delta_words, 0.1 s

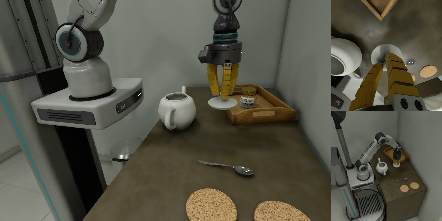R 154 196 527, 0 100 0, 82 -1 -57, 16. Camera 346, -3 40 91, 100 8 0

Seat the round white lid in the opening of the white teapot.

R left 40 up 14 away 32 tipaway 0 close 12
